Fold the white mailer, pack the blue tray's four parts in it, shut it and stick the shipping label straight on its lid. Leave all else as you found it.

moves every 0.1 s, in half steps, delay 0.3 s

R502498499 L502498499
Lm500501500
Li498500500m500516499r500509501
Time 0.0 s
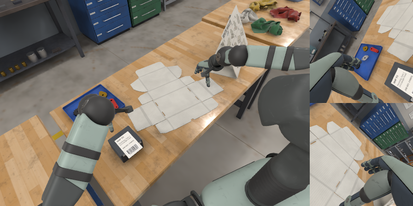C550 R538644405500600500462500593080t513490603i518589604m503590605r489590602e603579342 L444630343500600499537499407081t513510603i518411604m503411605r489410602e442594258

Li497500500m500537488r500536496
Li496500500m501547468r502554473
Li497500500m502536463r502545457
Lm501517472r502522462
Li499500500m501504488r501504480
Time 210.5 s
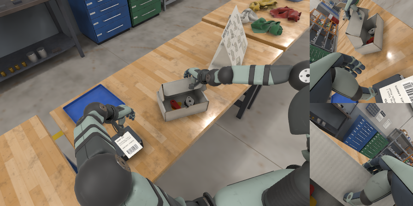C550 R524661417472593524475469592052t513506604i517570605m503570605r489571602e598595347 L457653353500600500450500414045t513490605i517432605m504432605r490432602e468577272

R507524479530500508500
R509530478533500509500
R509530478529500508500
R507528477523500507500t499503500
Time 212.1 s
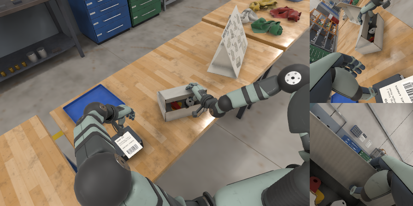C550 R526674408464577553480438576029t514527602i518567605m503569605r490571602e596602352 L457653353500600500450500414045t513490605i517432605m504432605r490432602e468577272

Rt499494502i499498500r500499500
Rt499495501i499499500m500499500r500499500
Rm500499500
Rt499498500i500499500m500499500
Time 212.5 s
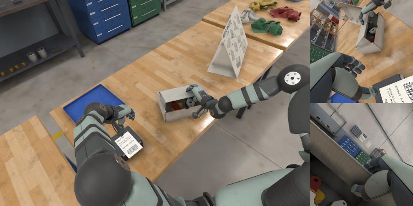C550 R527675407464576553480438576026t514525603i518563605m503564604r490568602e596603352 L457653353500600500450500414045t513490605i517432605m504432605r490432602e468577272

Rt499499500m500499500
Rt499499500i501500500
hold
Rm500499500
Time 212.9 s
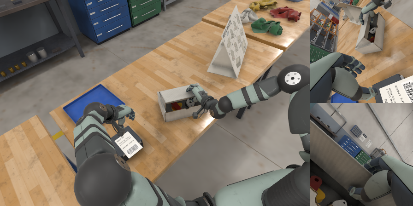C550 R527675407464577553480438576034t513519604i517564605m503566605r490567602e596603352 L457653353500600500450500414045t513490605i517432605m504432605r490432602e468577273

Rt500501500i499500500
Rm500499500
R504500498499502498500t500501500i500499500m500499500
R503500496t500501500i501500500m500500499
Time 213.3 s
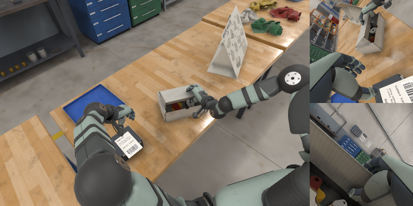C550 R527675407464577553480438576037t513516604i518565605m503566605r490567602e596603352 L457653353500600500450500414045t513490605i517432605m504432605r490432602e468577273

R504502494497502499500t499500500i501500500m500501500r500501500
R503502492t500499500i500501500r500502500
R503502492497502499500
R505502491t500499500i500501500m500501500r500502500
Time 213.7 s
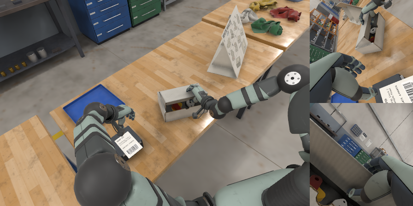C550 R527675407465577553480439576039t513515604i518566605m503567605r490568602e596603352 L457653353500600500450500414045t513490605i517432605m504432605r490432602e468577273

R505502491498502501500t500494500i500504500m500504500r500505500
R505500491498504501500t500489500i500508500m500507500r500509500
R503500492497502499500t499489500i499508500m500507500r500509499
Rt499491499i499505500m500505499r500504500
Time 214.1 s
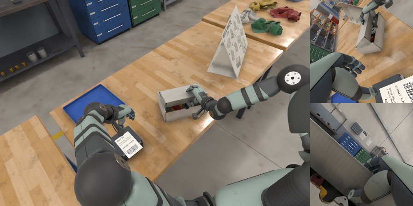C550 R527676405466578552480440577047t513512605i518570605m503572605r490572602e596603353 L457653353500600500450500414045t513490605i517432605m504432605r490432602e468577272

Ri499500500r500499500
Rt500499500i500498500m500498500r500497500
R502498499498500501500t500505501i500497501m500498501r500495500
R503498501483500497500t500505501i500499501r500497500
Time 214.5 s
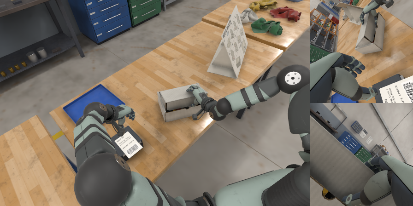C550 R527676404467579551481441579066t513500604i517578605m503579605r490580602e595603353 L457653353500600500450500414045t513490605i517432605m504432605r490432602e468577272

R503496501463502493500t500502500i500501500m500501500r500501500
R503490501453502490500t500498500i500503500m500502500r500503500
R503486501450500489500t500497500r500503500
R502486499455500490500t500497500i500503500r500502500
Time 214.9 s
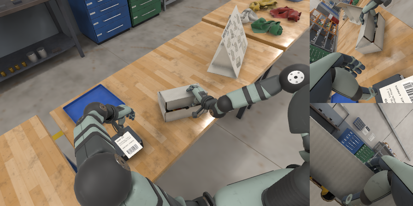C550 R527676404469584544480449584064t513501605i517577606m503579605r490578602e597602352 L457653353500600500450500414045t513490605i517432605m504432605r490432602e468577272

R503488492461500492500i500501499r500502500
R505492487466500494500t501500500
R505498487471500494500t500501500
R506506488475500494500m500494500r499499501
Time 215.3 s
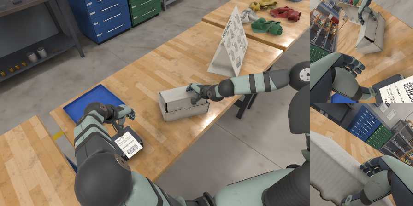C550 R528673403476596513478482596072t512497604i517581606m504583605r490581602e601598350 L457653353500600500450500414045t513490605i517432605m504432605r490432602e468577273

R505512491480500494500r500498501
R503518492485500496500m499492500r500498500
R502522495488500499500m499493501r500498500
R503522496493500499500m499493501
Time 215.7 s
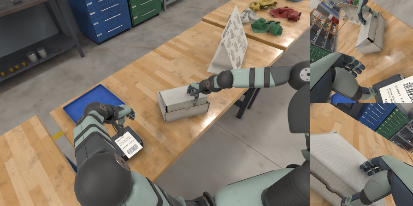C550 R528673401481598493478503597072t513498604i517581605m504585605r489583602e600598350 L457653353500600500450500414045t513490605i517432605m504432605r490432602e468577272

R503518496
R505516496
R503512496
R504508498501500502500
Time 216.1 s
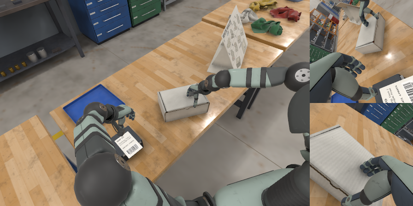C550 R528677400482597486478510597070t513498604i517581605m503580605r489581602e599600351 L457653353500600500450500414045t513490605i517432605m504432605r490432602e468577272

Rm500499501
R503480496
R501446497m500500501
R500418500m500502500
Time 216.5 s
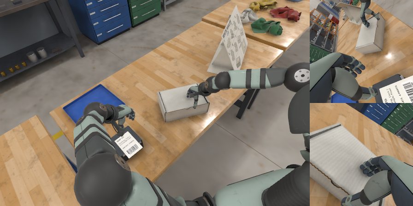C550 R528678400482597487477509597069t513498604i517581605m503578605r489581602e599601352 L457653353500600500450500414045t513490605i517432605m504432605r490432602e468577272

R504410498m500503499e502472477
R503438496e500484487
R502476499
hold
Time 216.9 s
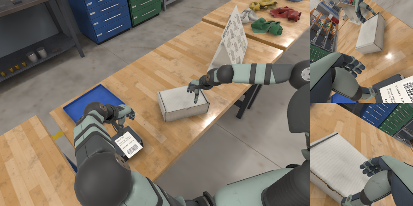C550 R528666400482597486477509597069t512498604i517581605m503578606r489581602e600596348 L457653353500600500450500414045t513490605i517432605m504432605r490432602e468577272

hold
hold
Lt500501500i500498501
Lt500507500i501491501m500495501r500509497
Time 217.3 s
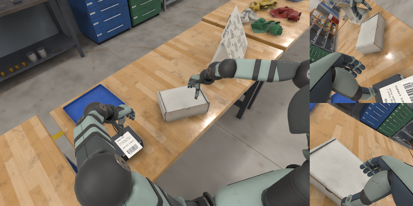C550 R528660400482597486477509597070t512498604i517581605m503580605r489581602e600594346 L457653353500600500450500414045t513490605i517432605m504432605r490432602e468577272

Lt500514500i502484500m501487501r501526485
Lt500518499i502484499m501481501r501531468
Lt500515498m501483499r502524460
Li501494498m501490499r501510470
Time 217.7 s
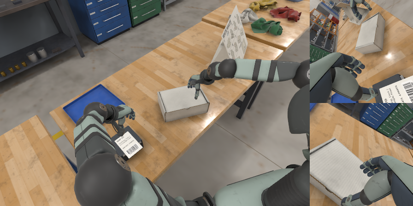C550 R528660400482597486477509597070t512498604i517581605m503580605r489581602e600594346 L457653353500600500450500414052t513493605i518427606m504430606r490437600e468577272

Lr501502485
Lr500500494
R505498497 Lt500495501i500499500m500501500
R530494488504488498500 L501500502503498501500t500492501i500503500m500504500
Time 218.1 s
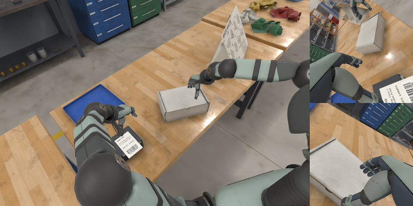C550 R528660400482597486477509597070t512498604i517581605m503580605r489581602e600594346 L457653353500600500450500414081t513510603i520413605m505411605r491467559e468577272

R563490474507472497500 L499504507506494499500t500489501i500506500m500508500
R593484462509462496500 L498506510511492499500t500489500i500509500m500510500
R609482454510454493500 L498506510513490498500t500489500i500510500m500511500
R614482451512450492500 L496504511513490498500t500489500i500510500m500511500
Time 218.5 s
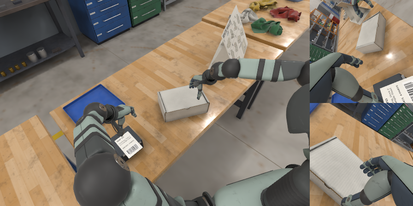C550 R532660398484598487471508595070t512498604i517581605m503580605r489581602e603593346 L456653354500600502451502413077t513504604i520416606m505413605r491467556e468577272

R614482451512450492500 L494506510513490498500t500488500i500510500m500511500
R612482452510450493500e621528451 L495508509510490497500t500492500i500510500m500511500
R609484454510452493500e611540449 L495506509510492497500i500510500m500511500
R595486458510458493500e588540453 L495506509511494499500t500497500i500505500m500505500
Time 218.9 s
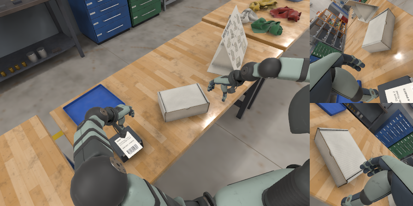C550 R557656389493599492440502580070t512498604i517581605m503580605r489581602e630590339 L455655357501599511457510410051t513491605i520429606m505427605r491467555e466578272

R575488466506466495500e565542469 L497506508508494498500t500497500i500504500m500505500
R544492481503480496500e536532487 L497504504504494498500t500497500
R516496492 L498502501503498501500t500499499i500503499m500502499
R502498499 Lt500493499i500505499m500504499r500499499
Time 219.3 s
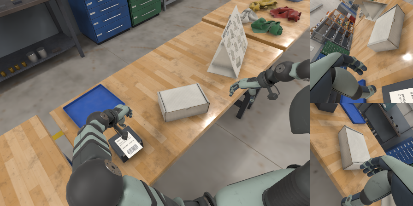C550 R579653380498600500417499555070t512498604i517581605m503580605r489581602e655598327 L454656359502598518463518409034t513484605i520438606m505437606r491467555e464580271

L499498498500500500500t500499500i501500500m500501500r500499500
Lt500496500i500501500m500502500
Lt500502500i500498500m500499500r500500501
Lt500501500m500499500
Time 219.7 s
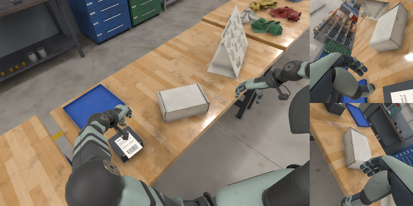C550 R583652379500600500414500550070t512498604i517581605m503580605r489581602e660603325 L454657360502598520464519409026t513480604i520443605m505441605r491466555e463580271

B500498502
B499491509
B498481521
B497469533
B496459543
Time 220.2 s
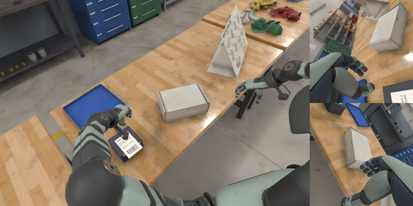C550 R583652379500600500414500550070t512498604i517581605m503580605r489581602e660602326 L454657360502598520465519408027t513480604i520441605m505441605r491466556e463580271

B495451552
B495445560
B496441565
B496438567
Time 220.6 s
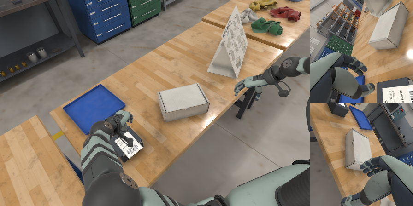C550 R584652382500600500409500542070t512498604i517581605m503580605r489581602e666603337 L457657352500598520473519406027t513481604i520441605m505440605r491466556e476580264

B496437568
B496439566
B496443562
B496449555
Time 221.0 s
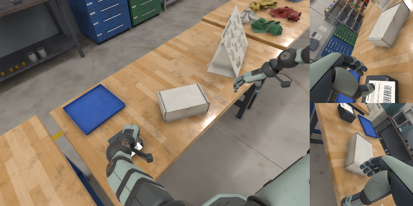C550 R585652390500600500403500523070t512498604i517581605m503580605r489581602e674602362 L467657335496598519492519402027t513481604i520441605m505440605r491466556e502580253

B496457546
R497498495502500499500 B497466536
R497498495 B498477526
B498488514
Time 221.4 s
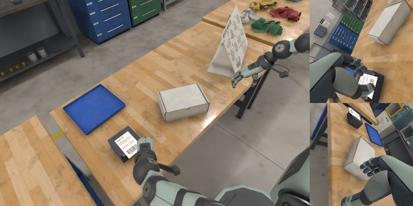C550 R585652399500600500400500504070t512498604i517581605m503580605r489581602e677602387 L480657322492598518511519402027t513481604i520441605m505440605r491466556e529580248

hold
hold
hold
hold
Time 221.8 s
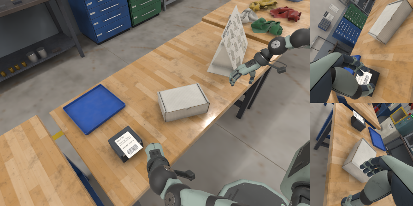C550 R584652402500600500400500496070t512498604i517581605m503580605r489581602e677602398 L486657317491598517519519404027t513481604i520441605m505440605r491466556e541580247

hold
hold
hold
hold
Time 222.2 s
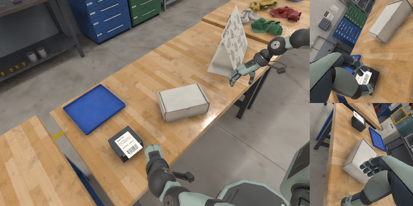C550 R584652401500600500400500496070t512498604i517581605m503580605r489581602e677602398 L485657316491598518519519404027t513481604i520441605m505440605r491466556e541580247

L488504535505496502500
L473508569513490505500
L462520569525478510500
L454530551538468515500
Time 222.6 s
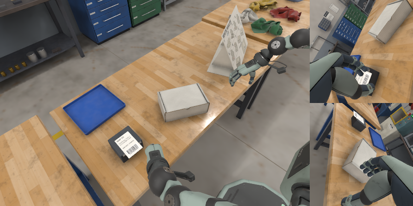C550 R584652402500600500400500496070t512498604i517581605m503580605r489581602e677602398 L485657316491598518519519404027t513481604i520441605m505440605r491466556e541580247

L457534521546464518500
L458534496547462519500
L461536488547462519500
L464534486542466518500
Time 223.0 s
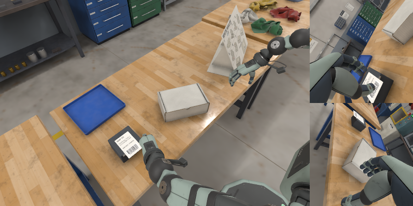C550 R584652402500600500400500496070t512498604i517581605m503580605r489581602e677602398 L477661331480592533532537413028t513481604i520441605m505440605r491466556e532586252

L479522488525478510500
hold
hold
L504496500500500500500
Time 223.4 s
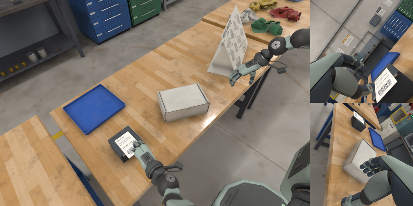C550 R584652401500600500400500496070t512498604i517581605m503580605r489581602e677602398 L467669330457573553545568442028t513481604i520441605m505440605r491466556e519602246

L502498499
L500502500
L497522504
L497542508
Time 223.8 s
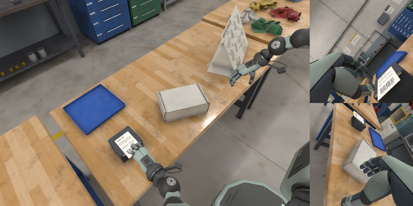C550 R584652401500600500400500496070t512498604i517581605m503580605r489581602e677602398 L466669330454571554546571446028t513481604i520441605m505440605r491466556e518605246

L496550511
L494548512
L490536516
L487522520
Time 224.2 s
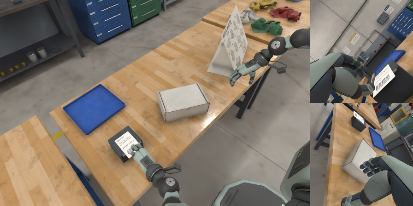C550 R584652402500600500400500496070t512498604i517581605m503580605r489581602e677602398 L466674331454571554546571446028t513481604i520441605m505440605r491466556e515609248

L485510520
L486502518
L492498511
hold
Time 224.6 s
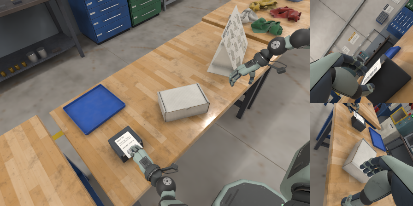C550 R584652402500600500400500496070t512498604i517581605m503580605r489581602e677602398 L463683335454571554546571446028t513481604i520441605m505440605r491466556e511615254

hold
hold
hold
Lt500499500i500501500m500501500
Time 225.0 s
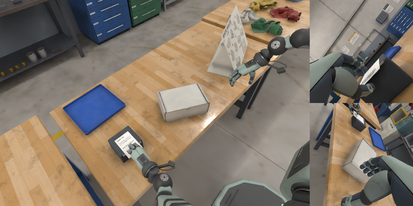C550 R584652402500600500400500496070t512498604i517581605m503580605r489581602e677602398 L461683337454571554546571446028t513481604i520441605m505440605r491466556e511616257

Lt500496500i500504500m500504500
hold
Li500504500m500504500
Lt500497500i500504500m500504500
Lt500497500i500504500m500504500
Li500504500m500505500
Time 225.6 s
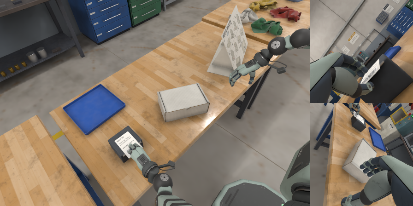C550 R584652402500600500400500496070t512498604i517581605m503580605r489581602e677602398 L461683337454571554546571446021t513477604i520444605m505444605r491466556e511616257

Lt500497500i500504500m500505500
Lt499497500i500504500m500505500
Lt499497500i500504500m500505500
Lt500497500i500505500m500505500
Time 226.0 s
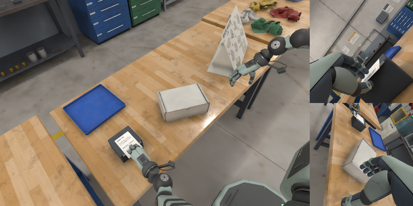C550 R584652402500600500400500496070t512498604i517581605m503580605r489581602e677602398 L461683337454571554546571446013t513475604i520449605m505449605r491466556e511616257

Lt500496500i500505500m500505500
Li500505500m501500500
Lt500498500i500501500m500502499
Lt501492497i499503498m500505497r500500498
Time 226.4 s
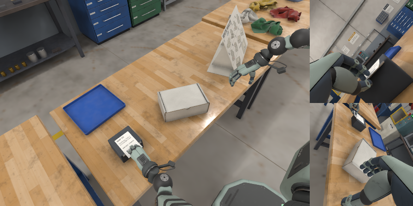C550 R584652402500600500400500496070t512498604i517581605m503580605r489581602e677602398 L461683337454571554546571446006t512472604i520454605m505454606r491466556e511616257

Lt502486495i498506497m499508496
Lt502484494i498507497m499509496r500500497
Lm499510495
L502502499i498507497r500500498
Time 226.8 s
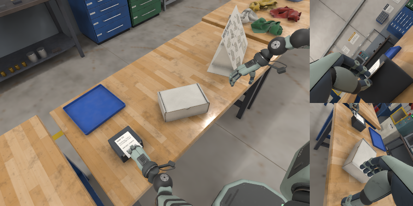C550 R584652402500600500400500496070t512498604i517581605m503580605r489581602e677602398 L461683337454571554546571446003t513470604i520456605m506454605r491466555e511616257

L502494499m499511494r500500498
L500482500r500500498
L499474503t501489496m498510495r500500498
L497466504
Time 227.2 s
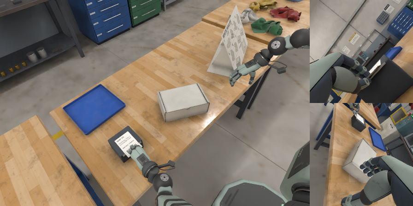C550 R584652401500600500400500496070t512498604i517581605m503580605r489581602e677602398 L461682337453570554546571447000t513467603i519456605m506455605r491466552e511616257

L497462504t501488496i499507497r500499498
L496460506
L495456507
L493454508r500499498e512480492
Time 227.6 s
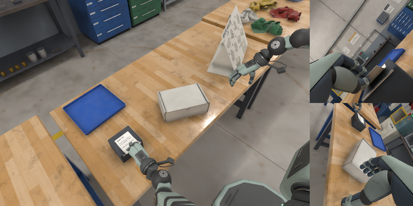C550 R584652402500600500400500496070t512498604i517581605m503580605r489581602e677602398 L460676338454571554546571446000t513466603i519457604m506458604r491466550e512612256

L496450506
L498446501
L504442498
L505448496
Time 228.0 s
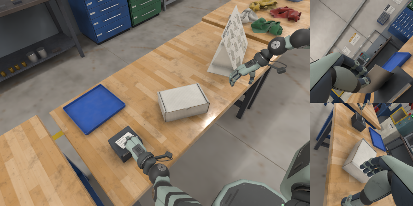C550 R584652402500600500400500496070t512498604i517581605m503580605r489581602e677602398 L458667340454571554546571446000t512466603i519457604m506458604r491464548e515607254

L503468496
hold
hold
L502500499
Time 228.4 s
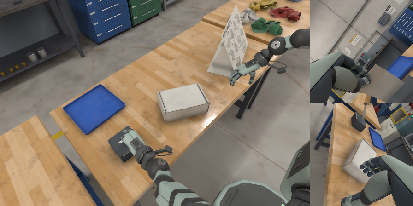C550 R584652401500600500400500496070t512498604i517581605m503580605r489581602e677602398 L458656340454571554546571446000t512466603i519457604m506458604r491464547e520600251

L506498504
L527496525500504500500
L550496549500510500500
L568494572501516502500
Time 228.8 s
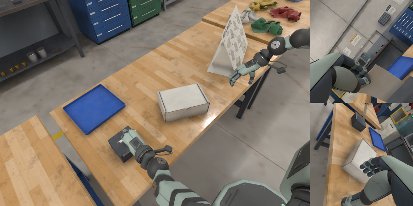C550 R584652402500600500400500496070t512498604i517581605m503580605r489581602e677602398 L458656340454571554546571446000t512466603i519457604m506458604r491464547e520599251

L578494584501518502500
L582496587500518500500
L584494586500518500500
L583494584500518500500e509496560
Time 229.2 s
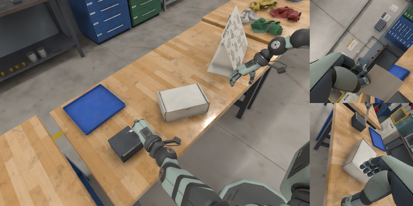C550 R584652402500600500400500496070t512498604i517581605m503580605r489581602e677602398 L470655353458570558541571443000t512466603i519457604m506458604r491464547e521597257

L581494585500518500500e511498564
L581496585500518500500e515498568
L582494587501518502500e518502569
L581494585501518502500
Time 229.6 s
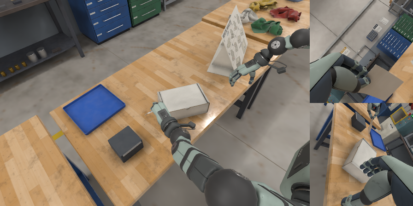C550 R584652402500600500400500496070t512498604i517581605m503580605r489581602e677602398 L488654373467571562533571437000t512466603i519457604m506458604r491464547e523595270

L581494585500518500500t501488495i499506498
L581494585500518500500
L576494579499518503500
L565496566501514502500
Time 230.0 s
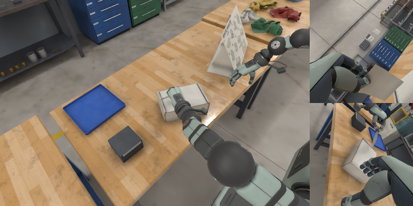C550 R584652402500600500400500496070t512498604i517581605m503580605r489581602e677602398 L507653393475570567523571433000t512466603i519457604m506458604r491464547e527595285

L550496549500510500500
L527496525500506500500
hold
hold
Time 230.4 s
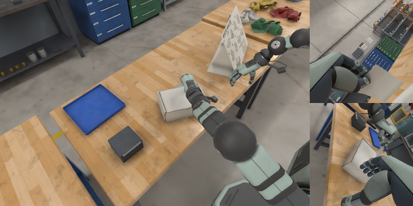C550 R584652402500600500400500496070t512498604i517581605m503580605r489581602e677602398 L523653410483571569515571431000t513466603i520457605m506458604r491464547e534597299

hold
hold
hold
hold
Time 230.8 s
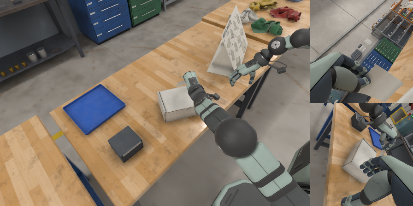C550 R584652402500600500400500496070t512498604i517581605m503580605r489581602e677602398 L525653412484571569513571431000t513466603i520457605m506458604r491464547e535598302

L497498495
hold
hold
hold
